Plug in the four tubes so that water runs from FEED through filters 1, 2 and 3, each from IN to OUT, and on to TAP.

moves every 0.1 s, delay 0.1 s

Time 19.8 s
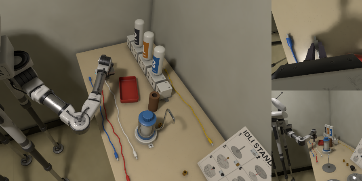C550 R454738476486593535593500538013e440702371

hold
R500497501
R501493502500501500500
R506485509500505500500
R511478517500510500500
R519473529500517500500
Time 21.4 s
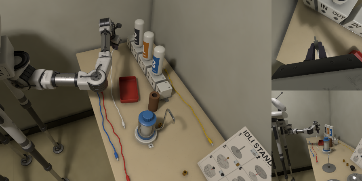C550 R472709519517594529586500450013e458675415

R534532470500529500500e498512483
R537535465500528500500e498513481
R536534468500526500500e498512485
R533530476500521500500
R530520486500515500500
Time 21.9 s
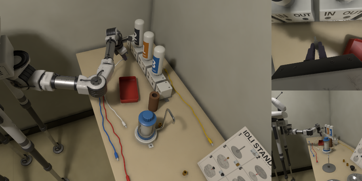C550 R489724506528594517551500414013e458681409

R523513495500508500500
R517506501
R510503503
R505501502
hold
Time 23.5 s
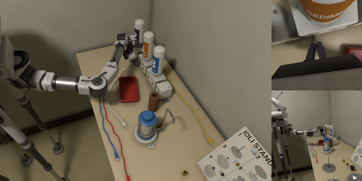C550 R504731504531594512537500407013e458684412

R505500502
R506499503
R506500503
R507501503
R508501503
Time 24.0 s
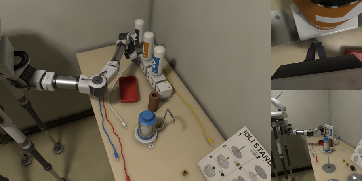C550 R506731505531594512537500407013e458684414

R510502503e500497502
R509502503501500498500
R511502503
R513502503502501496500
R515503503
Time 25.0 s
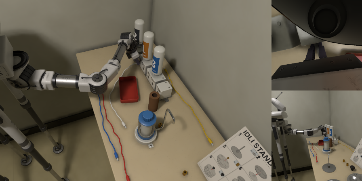C550 R509731506531594512537500407014e458683417

hold
hold
hold
R500502499
hold
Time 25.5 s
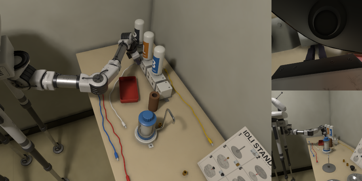C550 R510731506531594512537500407013e458683416

R499502499
R497502498
R496502498
hold
R495502498
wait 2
R496502498499500502517
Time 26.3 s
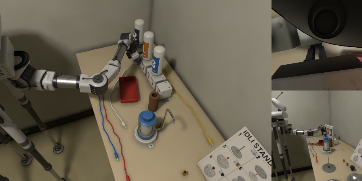C550 R510731506532594513537500407013e458684416

R497502498
hold
hold
hold
hold
R498496500
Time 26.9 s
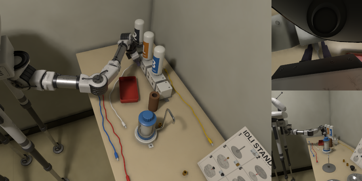C550 R509731505531594512537500407030e458684416

R495491498
R493484495500501500500
R491480489500503500500e500487488
R490480477500508500500
R490483465500512500500
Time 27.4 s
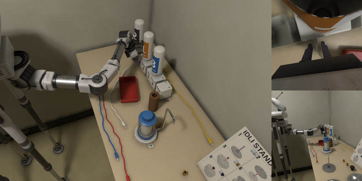C550 R506726503531594511535500406030e458681413

R490490451500517500500
R490496442499521499500e491499456
R490500436499524499500e488501454
R490501435499524500500e485501453
R490501434500524500500
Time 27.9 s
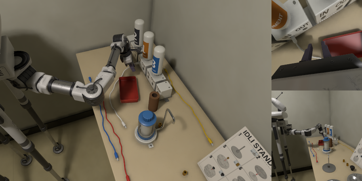C550 R501721478534594501505499400030e455679394

R490502434499524500500
R490501434499525499500e478489456
R490501434499525499500e476482458
R490500434499524500500
R490500435499524500500e471480462
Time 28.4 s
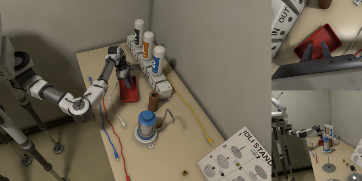C550 R496721445533593486463499407030e444677371

R490502435499524500500e469481463
R490500434499524500500e468477467
R490501435499524500500e467482469
R491500437499523500500e469487474
R492500447499520500500e473497478
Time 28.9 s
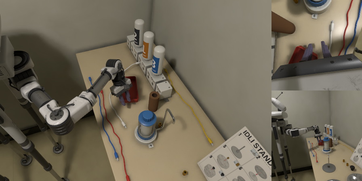C550 R491722411524593473428499431030e429668352

R493500458499516500500e479500484
R496500473499510500500e487498491
R498500486499505500500
R499500495500502500500
hold
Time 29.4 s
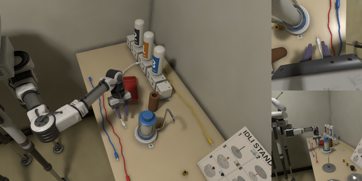C550 R489722392517593467413498450030e420667345

hold
hold
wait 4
R500505500
R500510500500499499500
R500518499
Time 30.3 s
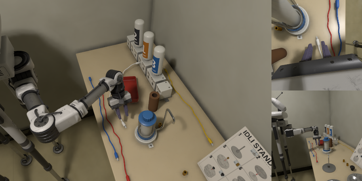C550 R489722392517593467413498451030e419667345

R501524498500498499500
R500529498
R500529498500499499500e498513498
R500524498e498510498
R500517499e500506499
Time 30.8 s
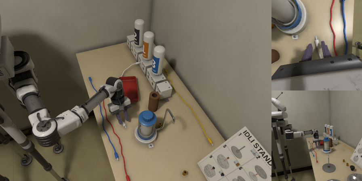C550 R489734391519593467414499449030e419674344

R500510500
R500505500
hold
hold
R500503500501499501470
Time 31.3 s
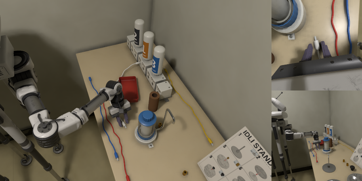C550 R489739391520592467414500449030e418676344

hold
R500503500500500500500
hold
hold
hold
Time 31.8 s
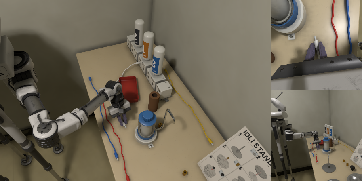C550 R489739391520592468414501448014e418676343

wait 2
R500499500
R500495502500499501500
R501487510500496501500
R500481520500492500500
R499478535500487500500e513488509
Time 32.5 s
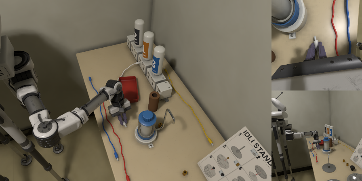C550 R489737393520593468416500446013e419675344

R499478547500482500500e518487513
R499479556500478500500e524486520
R499480561500476501500
R499481563500475501500
R499483563501476500500e528493529
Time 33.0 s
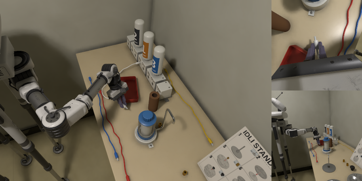C550 R488726417529592476437500422013e429669352

R498488563501478500500e528492532
R497493564500480500500e529495535
R496500565500482500500e530501541
R496503566501484500500e528502542
R495506565501486500500e526502545
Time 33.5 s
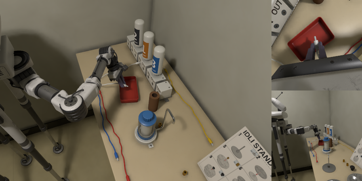C550 R486720449536593488471499404013e443666370

R495506565500486500500e524502548
R495507565500486500500e521504549
R495507566501486500500e518505551
R495506565501486500500e515507553
R494506565500487500500e512506554
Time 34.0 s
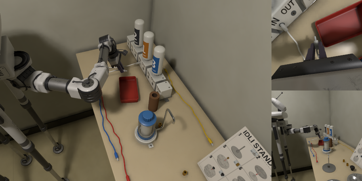C550 R484724483537593498495499400013e455668395

R493506565500488500500e508504554
R492506565501488499500e504502555
R492505565501488499500e501505553
R492504565501489500500e498506554
R492504565500489500500e494506555
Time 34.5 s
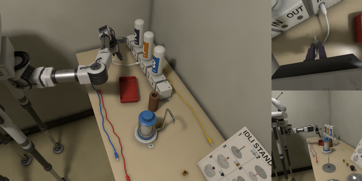C550 R480727516537593506517499402013e458670423

R492506564500489500500e490505555
R495506559501490500500e488506550
R500503552501492499500e486504544
R506504538501494499500e489504534
R511504526
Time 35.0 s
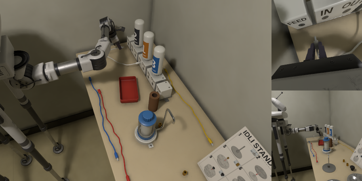C550 R476730547535593512534499406013e452673451

R513502514501499500500
R510504506
R507501502
R503500501
hold
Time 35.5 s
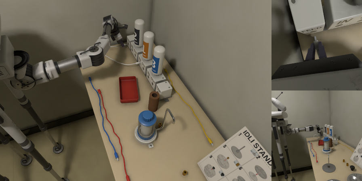C550 R481731555535593514537500407013e449674458

hold
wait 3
R500499499
hold
hold
hold
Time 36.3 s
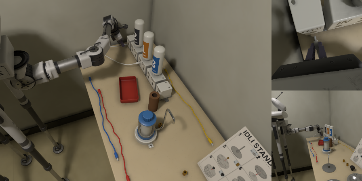C550 R481731555535593514537500407013e449674458

hold
R502501501
R504501502500499499500
R505500503
R505500503
R506500502
R506500502
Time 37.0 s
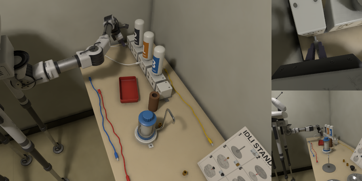C550 R483731556536592514538499407013e449675459

R506500502
R505500503
R505500503
R507501503
R508501502501500499500
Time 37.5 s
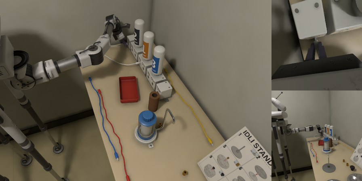C550 R485731557535593514538499407013e448675461

R509501502501500498500
R510501501
R512502501501501498500
R514502501502501497500
R515502501502501496500
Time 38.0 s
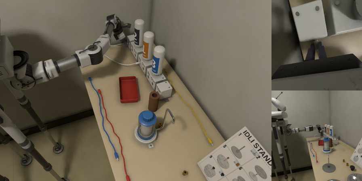C550 R487731557535593514538499407013e447675462

R515502501
R517503500501502497500
R520503501
R522503501502502496500
R501503501500500500500
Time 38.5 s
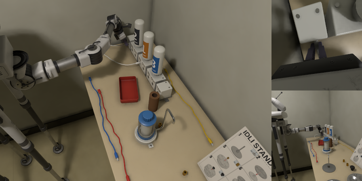C550 R488731557535592514537500407013e447676462

hold
hold
hold
hold
hold
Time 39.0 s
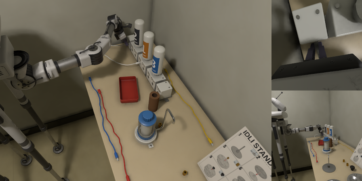C550 R488731558535592514537500407013e447676462

R500503498
R498503498
hold
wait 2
R498502499499500501517
R499502499
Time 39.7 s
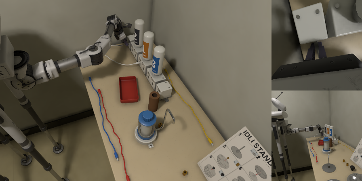C550 R488731558536592515537500407013e447676461

hold
hold
hold
hold
R498496499
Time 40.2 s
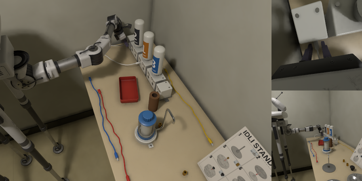C550 R488732557536592514538499407030e447676462

R495492498
R492484494500499500500
R490480489500497500500e507486484
R487479478500492500500
R485484466500487501500
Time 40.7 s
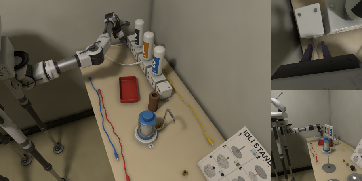C550 R484725554535592515540500409030e449673458

R484490452500481501500
R482497443499477501500
R481501438499474502500e512504423
R480502436499474502500e505506423
R480502436500474502500e498507424
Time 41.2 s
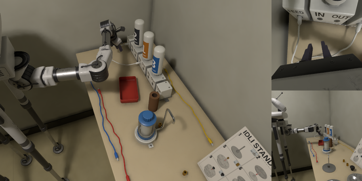C550 R476721528527593527571500429030e458672427

R480504436500473502500e492512425
R481502436500473501500e485511427
R480500436499473501500e480510431
R480501437499473501500e475512435
R481501437499473502500e470514437
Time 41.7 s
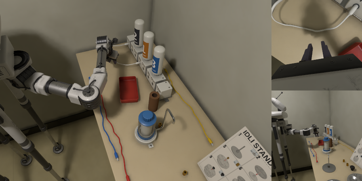C550 R466722495512593535595500468030e453676389

R481500437500473502500e466512442
R480500437500473501500
R481501437500474501500
R482501440500475501500
R485501450500478501500
